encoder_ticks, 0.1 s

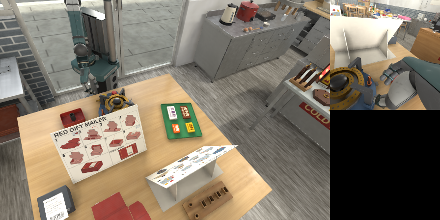R joints -44 -9 129 17 47, 366 344 174, -13 49 -86, 99 14 -8, 34, tips 15 22 124, 24 72 125, 6 71 125. Torso joints 475. Base. Camera 980 984 1007, -63 -17 -76, -41 90 13
1548,1945,3516,2246,2586,34,15,22,124,24,72,125,6,71,125,475,0,0,2048

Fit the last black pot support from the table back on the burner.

1566,1941,3395,2466,2586,34,15,21,124,24,72,125,6,72,125,475,0,0,2048
